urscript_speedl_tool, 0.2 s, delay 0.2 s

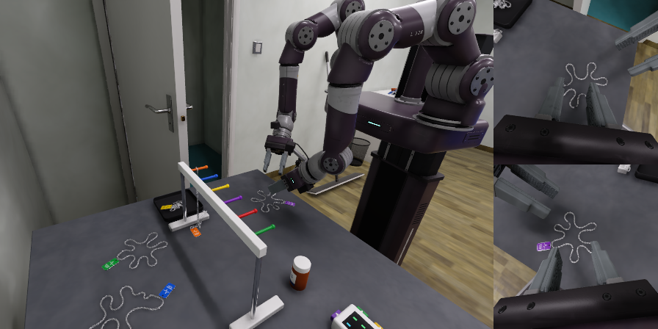R 118 406 788, -22 70 -68, -95 1 32, 45. L 119 405 674, -53 69 49, 67 -1 74, 35. Base. Camera 1292, 3 44 90, 100 -6 0

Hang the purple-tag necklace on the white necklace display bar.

speedl(in_tool([-0.045, -0.013, 0.081, 0.03, 0.01, -0.02]), a=5) # right
rq_move(172) # right
speedl(in_tool([0.018, -0.023, 0.164, -0.04, 0.00, 0.03]), a=5) # left
rq_move(160) # left
set_base([0.000, 0.000, 0.00])
